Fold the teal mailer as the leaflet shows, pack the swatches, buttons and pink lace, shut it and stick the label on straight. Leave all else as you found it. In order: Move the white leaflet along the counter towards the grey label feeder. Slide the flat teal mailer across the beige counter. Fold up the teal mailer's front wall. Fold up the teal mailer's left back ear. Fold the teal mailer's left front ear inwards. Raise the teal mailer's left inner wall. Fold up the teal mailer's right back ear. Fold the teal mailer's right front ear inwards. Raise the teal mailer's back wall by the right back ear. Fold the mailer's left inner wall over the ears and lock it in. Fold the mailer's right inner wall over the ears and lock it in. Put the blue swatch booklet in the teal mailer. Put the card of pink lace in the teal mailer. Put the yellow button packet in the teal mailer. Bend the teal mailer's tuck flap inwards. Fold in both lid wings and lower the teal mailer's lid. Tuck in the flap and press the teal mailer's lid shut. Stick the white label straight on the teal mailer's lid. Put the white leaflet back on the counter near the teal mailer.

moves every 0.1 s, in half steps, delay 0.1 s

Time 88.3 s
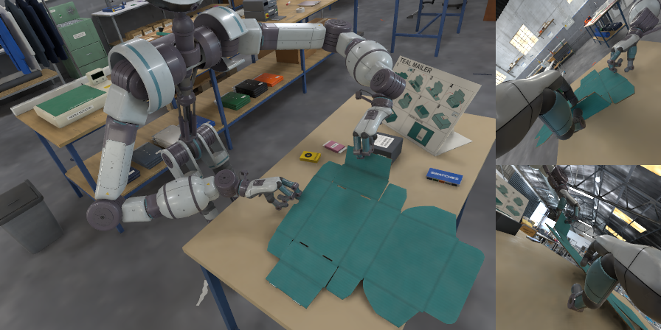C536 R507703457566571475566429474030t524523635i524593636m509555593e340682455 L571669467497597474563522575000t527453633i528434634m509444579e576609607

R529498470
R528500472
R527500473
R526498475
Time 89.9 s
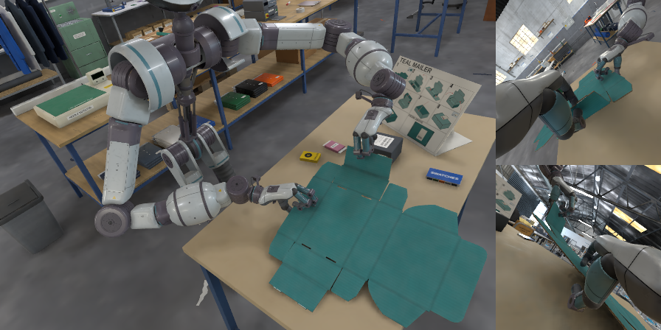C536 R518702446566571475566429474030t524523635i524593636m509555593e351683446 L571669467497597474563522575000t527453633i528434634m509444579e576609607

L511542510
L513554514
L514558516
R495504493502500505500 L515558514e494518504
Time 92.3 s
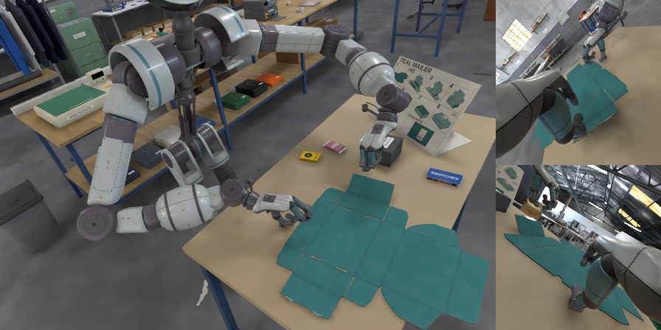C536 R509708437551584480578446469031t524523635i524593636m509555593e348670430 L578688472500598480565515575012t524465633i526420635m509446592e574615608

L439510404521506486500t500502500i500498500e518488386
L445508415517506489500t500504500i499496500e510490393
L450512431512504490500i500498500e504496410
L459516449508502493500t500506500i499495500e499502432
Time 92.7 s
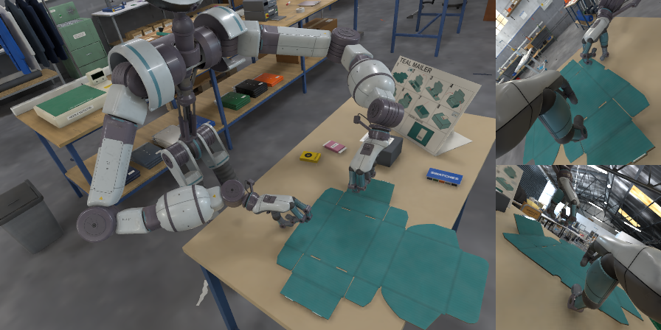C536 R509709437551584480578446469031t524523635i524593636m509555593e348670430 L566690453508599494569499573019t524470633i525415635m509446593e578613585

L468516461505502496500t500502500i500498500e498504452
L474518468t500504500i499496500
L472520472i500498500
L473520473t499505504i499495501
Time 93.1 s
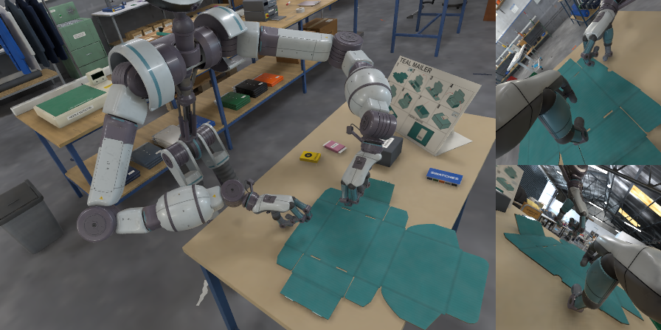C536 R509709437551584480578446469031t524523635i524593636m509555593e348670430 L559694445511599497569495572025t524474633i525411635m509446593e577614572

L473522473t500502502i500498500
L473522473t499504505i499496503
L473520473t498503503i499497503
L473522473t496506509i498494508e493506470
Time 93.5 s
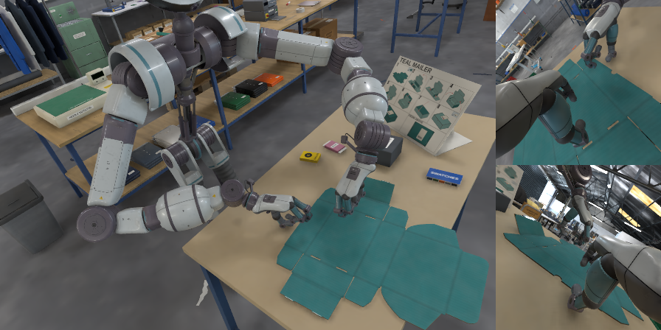C536 R509709437551584480578446469031t524523635i524593636m509555593e348670430 L553698439511599497569495572032t523478638i524407637m509446593e576617566

L474526476t498503507i500498502
L478532477t498503507i499497506
L483540485t501503507i499497508
L491542491t503508507i499495511
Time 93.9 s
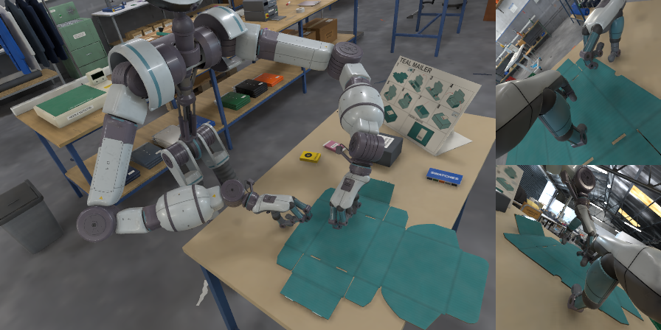C536 R509709437551584480578446469031t524523635i524593636m509555593e348670430 L548705433511599497569495572039t520483647i523402645m509446593e574620559

L497542496t501509505i499491508
L500542500t499511503i500491504
L501544503t501510501i500484502e492516494
L501548503t502512500i500480500
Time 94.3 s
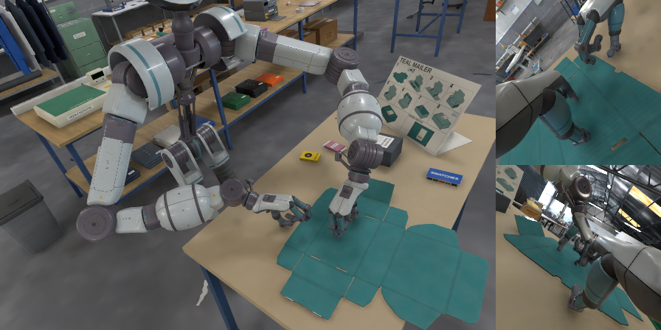C536 R509708437551584480578445469031t524523635i524593636m509555593e348670430 L547710432510599494569497572052t521495653i522399654m509446593e572624558

Lt501512500i500471499
Lt499507500i501468496
Li502468495
Li502490498
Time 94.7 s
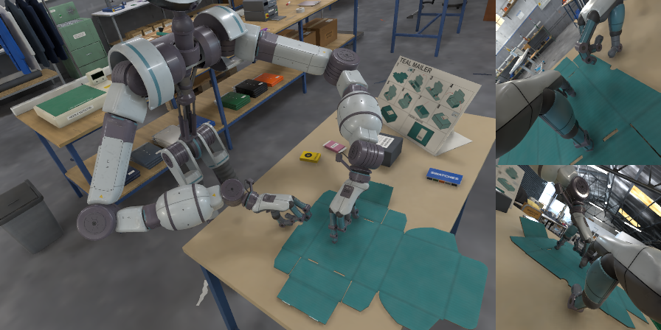C536 R509709438551584480578446469031t524523635i524593636m509555593e348670430 L547712433509599494569499572081t520510653i520371652m509446593e572626559

Lt501497500i503499500
R506498496 Lt500496501i503503502
R510498494 Lt501495501i503505503
Li503508503
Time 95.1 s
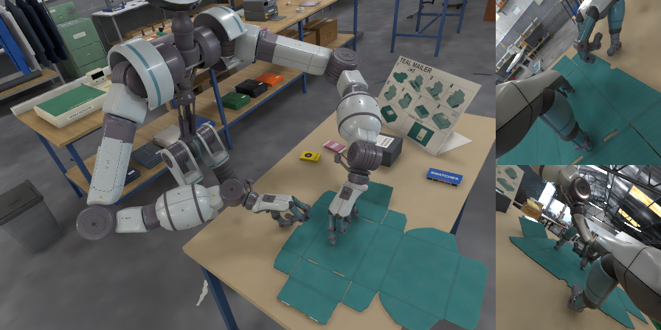C536 R509708438551584480578446469031t524523635i524593636m509555593e348670430 L547712432510599494569497572083t521509653i520367651m509446593e572625558

R505500494 Lt501492502
Lt501482503i502520506m500500497
Lt501479503i502524506m500501496
L503532504t500485503i501518506
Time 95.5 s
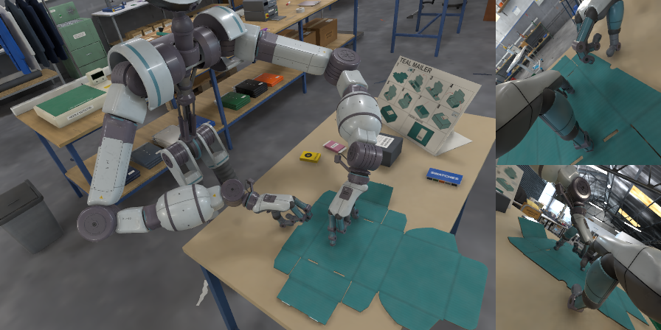C536 R509708437551584480578446469031t524523635i524593636m509555593e349670430 L547712432510599494569498572082t521509653i520368652m509446591e572625558

L503512504t501481503i502522506m500500496
L507486504t502471501i503529506m500500496
L520452513504498497500m500500496
L535426525504492497500t501485499i502518502m500500496e522448532
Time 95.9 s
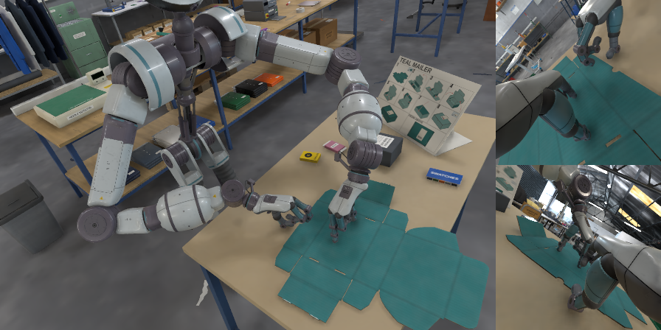C536 R510709436551584480578446469031t524523635i524593636m509555593e349670430 L547709433510599496569496572047t522486655i522391658m509446586e572624558

L548418538503488499500t500490498i501513498m500500496e524444546
R498500504 L558432550502486501500t499511499i499481497m500500503e519456559
R500480500 L565442558499484502500i498480497m500499510e516466574
R501452498t500499501i500501501 L565448562496486503500t500512500i499485498m500499510e512472582
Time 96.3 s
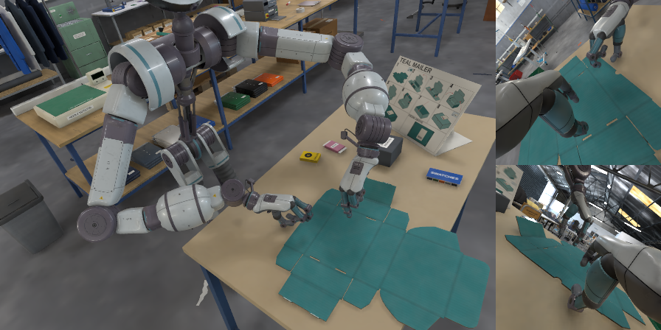C536 R510707437551584480578446469031t524523635i524593636m509555593e349670430 L559692442511599497562495578042t522481654i522392657m509447585e577614568

R503438495498492504500 L555458578492490507500t500502497i500503499e505484599
R508436488496484507500i500501502 L541468591487494511500t501495491i500508499e496496617
R517456475493472514500t498498504i499502504e523428424 L533482598482498513500i500509500e488506624
R525482464490458520500t498499502i499501502e530424423 L529490596478500516500i500509496e481512621
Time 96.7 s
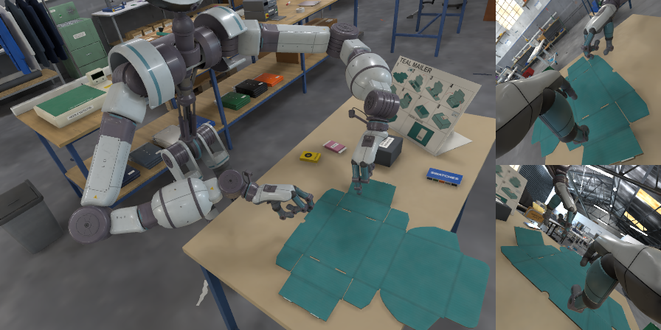C536 R511694435549585482582448477032t524522636i524594638m509555593e351662420 L569683459506599490557505582046t522484648i521391655m509445593e578610590

R528496458488454519500t497497505i499503504e535424428 L527510579481500515500t501496492i501510490e477518596
R527498460489456517500t498498505i499503504e541422433 L522530554483502511500t502495490i502510485
R526498462491458518500t500499502i500500501e547422439 L519542537486504509500t501493490i502507489
R524498463491460518500t500498504i499501504e552424443 L515548523487502507500t501492493i499499507m500500499
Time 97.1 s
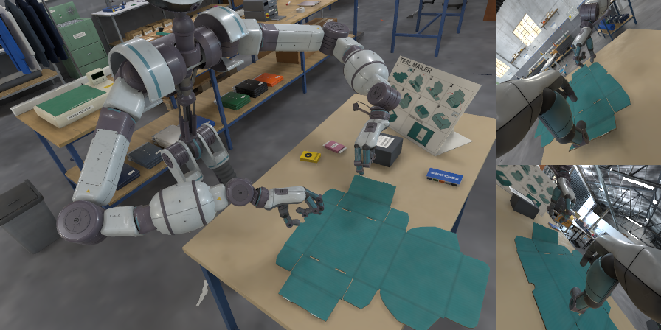C536 R517693427541590489591460510037t521519642i523598643m509555593e358646405 L574686474497597475556522580033t524478637i523405642m509445593e574613612

R525498464491462518500t500498504i499502505e554434451 L510552512488502505500t500499498i499498503m500501500
R525498464491462518500t500499502i499501502e557450464 L508556506491502504500t500500499i501502492m500501500
R528496463491458518500t500498503i499502503e565458470 L510550503492502503500i501502492m500500501
R529498461490454520500t500497505i500503505 L508548502492502503500i501502492
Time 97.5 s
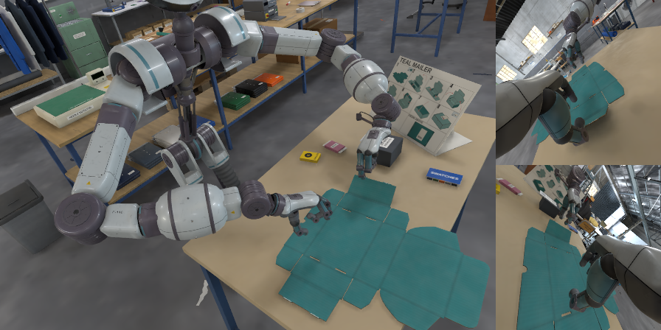C536 R522692419532594492588473539039t522517645i522599647m509555593e370633395 L577696476493594468557530577028t524475633i524407640m509446593e571621615

R531498457486452522500t500498503i500502503 L506540501495502502500t500501502i500501500
R535496457485448524500t500498505i500502505 Lt500497501i501505499m500500497
R534506461486450522500t500499503i500501503 L500504500t500501500i500501499m500500499
R526532471491462518500t498498503i500503503 L499502502500500500500t500499500i500502498
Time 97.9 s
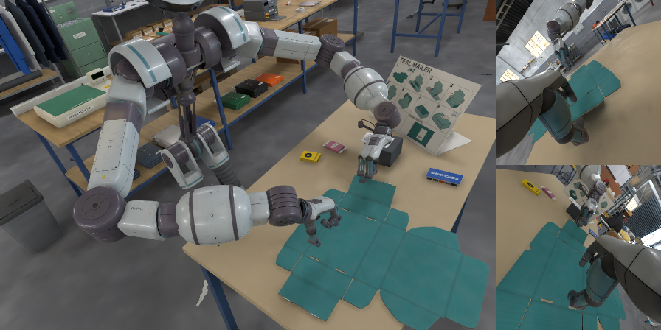C536 R528691410520598492570492571045t521513651i521603653m509555593e388627390 L578702476491593465557533575026t524474634i524409637m509446592e569626614

R516556481494476512500t501497501 Lt501495499i501505498m500500497
R507564490 Lt500500499i500500499m500500501
R500562496t501498500e513520509
R497556501
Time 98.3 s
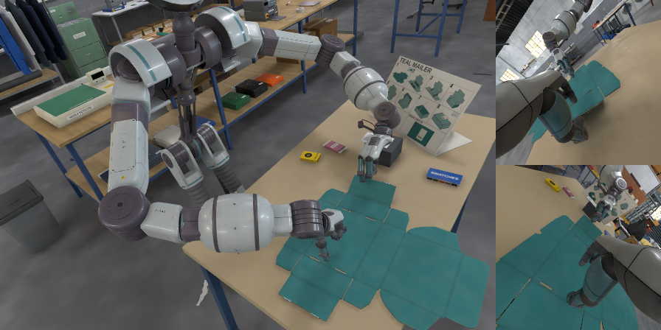C536 R531703406514599491559499581049t522511653i521606655m509555593e401630392 L578703477491593465557534575023t524472633i525411635m509446591e569626614

R500546500
R500542500
R501534503
R499530502500498500500
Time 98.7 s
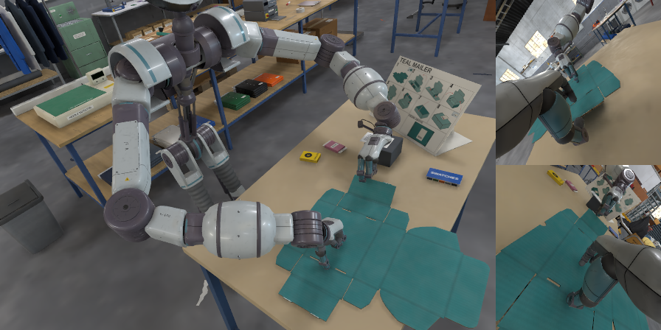C536 R531711406514599490559500581050t522509653i521605655m509555593e402634394 L578702477491593465557534575026t524474633i525409635m509446593e569626614

Rt500502501
hold
Rt500503501
Rt501503501 L505500496
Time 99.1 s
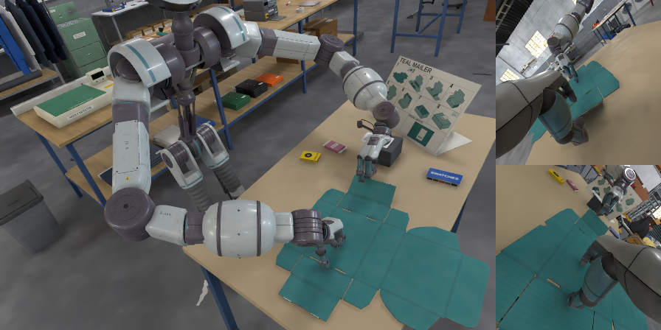C536 R531711406514598489559500581050t521509653i520605654m509555593e403634394 L577703477491593465557534575026t524474633i525409635m509446593e569627614

hold
Rt501504501i502501501 L505500494
L506500492
Rt501504500 L506500492
Rt500501500
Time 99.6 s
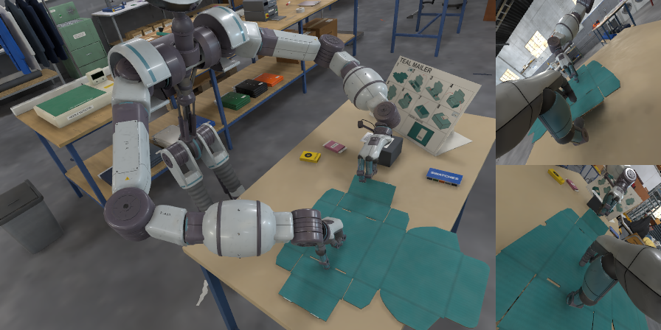C536 R531711406514598489559501581050t521510654i521605655m509555593e403634394 L578702476491593465557534575026t524474633i525409635m509446593e569627613

Rt500503500i501496500m500500499
Rt500507500i501492500m500500496
Rt500509500i501491500 L509504496499502502500
Rt500508500i501493500m500500496 L518512491496506503500
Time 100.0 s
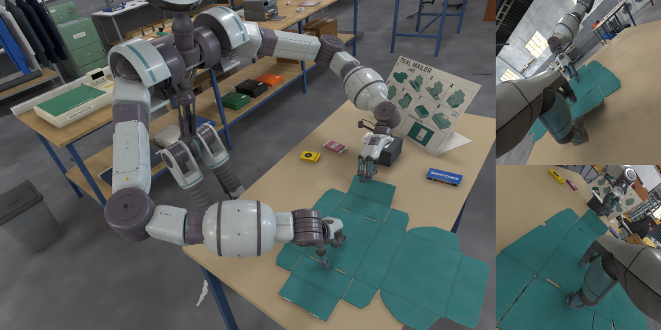C536 R531711406514598489559500581050t521509653i520604655m509555590e403634394 L578702476491593465557534575026t524474633i525409635m509446593e569627613

Rt501507500i502495500m500500496 L517520484493506505500i500501500
Rt501506500i502496500m500500496 L503524477490504506500t500497500i500503499m500500498
Rt501505500i502497500m500500496 L491522478492502507500t500498500i500503500m500500501
Rt500504500i501498500m500500498 L494512486495500504500i500502500m499500500
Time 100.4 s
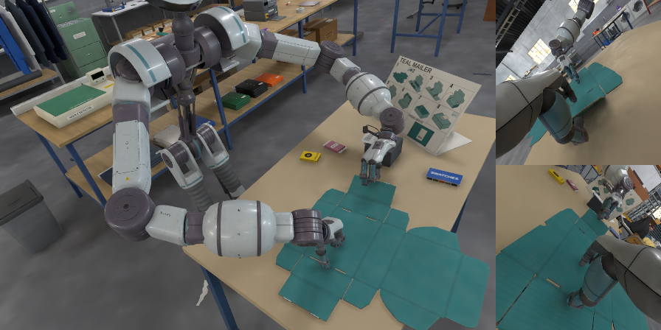C536 R531711406514598489559500581051t521509653i521604654m509555585e403634394 L579706473486590460559540570024t524473633i525411635m509446592e568632609

Rm500500501 L499506493496500503500t501495499i501505499m500500498
Ri501499500m500500503 Lt500499500i500502500m500499500
Rm500500504 L504500497t500497501i500504501m500500501
Rm500500503 L503498495t500497501i500502501
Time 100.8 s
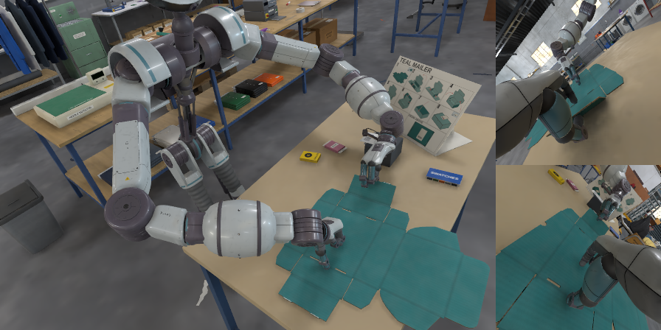C536 R531711406514598489559501581051t521509653i521605654m509555586e403634394 L578707472485589457558543569020t524470633i525415635m508445592e567635608

Rt500503501i501499501m500500503 L501498494503500499500i501504500
L501498494504500497500t500497500
Rm500500502 L501498494504500497500t500500499i500502500
Rt500502500i501500500 L499498493505498498500t500498499i500503499m500500498e508482497
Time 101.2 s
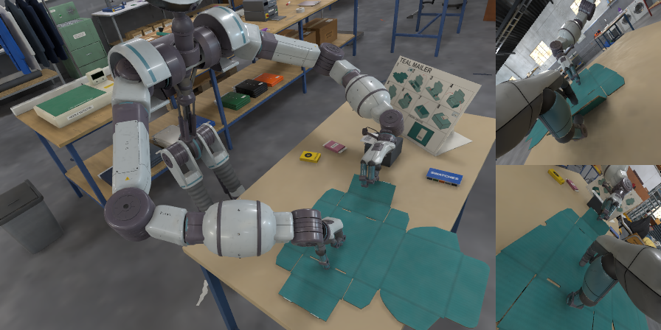C536 R531711406514598489559501581050t521509653i521605654m509555590e403634394 L578706472486590459559541570014t525467633i526419635m508446593e568634608

Rt500504500i501498500 L499496493506498496500t500495498i501506498m501501496
Rm500500499 L502496492507500495500t501490497i502510496
L499500493509500496500t500492497i501507497m500500496
Ri501499500 L498498490510498494500t501493497i501505497m500500496
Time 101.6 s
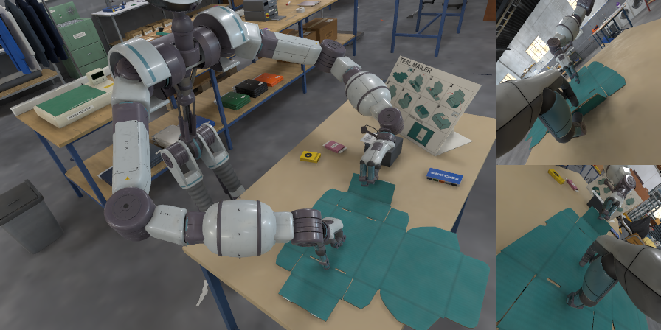C536 R531711406514598489559501581050t521509653i521605654m509555590e403634394 L578705471489592463559536572004t525461631i527427632m509447589e569630607

Rt500503500 L498498490511498492500t500499500i499500500m500500496
L497498492511498492500t500498500i500501500m500500496
Ri501499501m500500501 L497498492511498492500t500501501i500499501m500500496
L497496487510498494500t500498499i500501499m500500496
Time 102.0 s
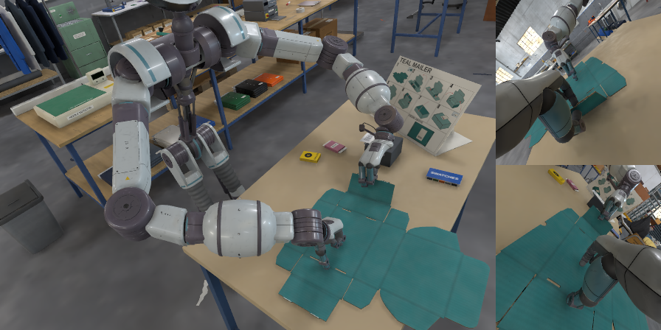C536 R531711406514598489559501581050t521509653i521605654m509554589e403634394 L577704470496596471560526576000t525457630i528429631m509446583e572625605

L497496487506500496500i500501499m500500496
Ri501500500m500500501 L500498491504500497500t501490497i501509498m500499497
Rt500502500 L502502496
Lt501491498i501508499m500498499
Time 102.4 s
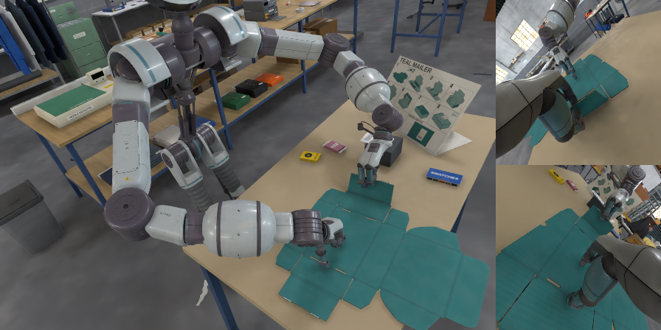C536 R531711406514598489559500581050t521509653i521605654m509554590e403634394 L576703469498596474560522577000t525454629i528433631m509446579e572624604

Lt500491498i501508498
hold
L504504497t501490496i502509496
Rm500500501 L504508497t501489495i502511495
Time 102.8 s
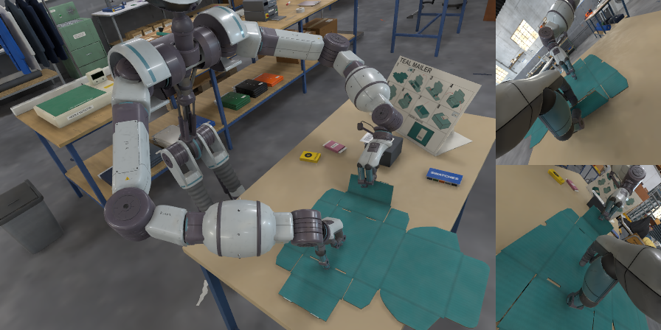C536 R531711406514598489559500581051t521509653i521605654m509554591e403634394 L576703469498596474560522577000t525453631i528433633m509444579e573623604

L501508498
L501506498t501489495
hold
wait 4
R491524513503504499500 L504504502502504501500
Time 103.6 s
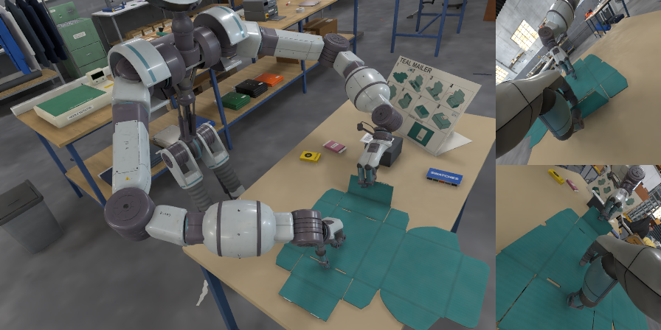C536 R531711406514598489559500581051t521509653i521605654m509554592e403634394 L576703469498596474560522577000t524453632i528433634m509444579e572624604

R481522528503510499500 L505504507502508501500
R474520541502510501500 L506502510500508500500
R474520543502510501500e472500497 L504502513500508500500
R474518541502510501500 L503502511500508500500
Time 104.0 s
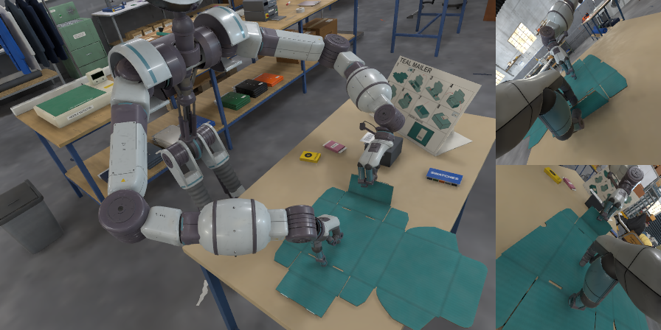C536 R528711410514598489563500577051t517508652i520605654m509554592e398634394 L577703470496596474563523574000t524453632i528433634m509444579e572624604

R477518536503510504500 L503502508500508500500
R485518524 L503502504
hold
hold
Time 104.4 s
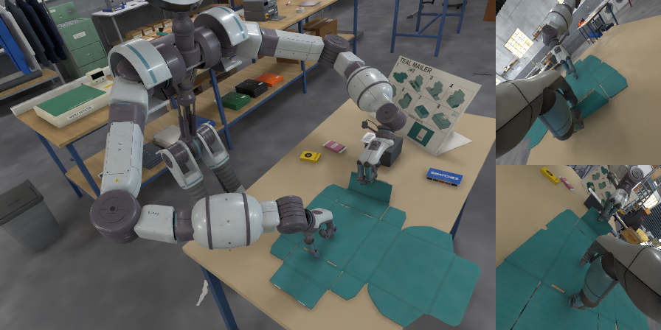C536 R525711417513598488568500573051t516509652i520605654m509554592e394633393 L577703473495596473567523570000t524453632i528434634m509444579e572625605

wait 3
L500502500
hold
hold
R494492504
R494464504
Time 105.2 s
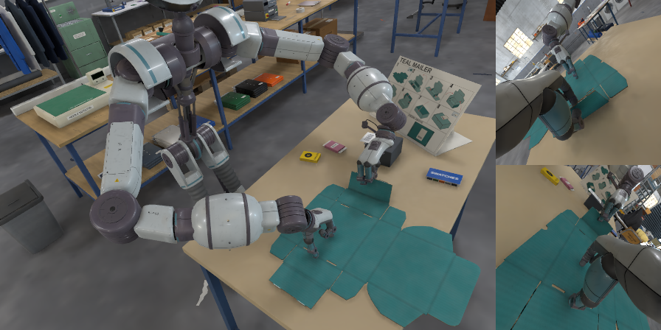C536 R524710418513599489568500573050t519510653i521605654m509554592e393633393 L577704473495596474567523571000t524453632i528434634m509444579e572625605

R500424500
R496406503501504498500t501501500i500499500m500500501e485458486
R486418515505514491500e459466488
R474440525511524483500t501502499i500498497m500500501e430482496 L497502501
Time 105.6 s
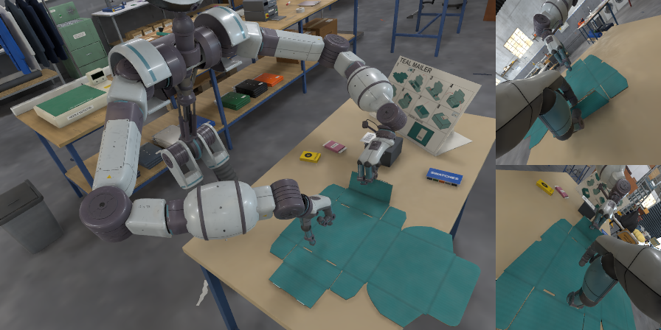C536 R523692419515598489572497570048t521511653i521604654m509554592e388625390 L577703472495596474567523571000t524453632i528434634m509444579e572624605

R462468534515534474500t500503498i500498500 L496488500502494501500e504484505
R457482541516542470500t500506500i500495500m500500499 L496468495503488499500
R457490541516540470500t500499500i500499497m500500501 L495466497501488498500t502488494i502512493
R462494539514534473500t500501495i500498493 L496472500500492500500
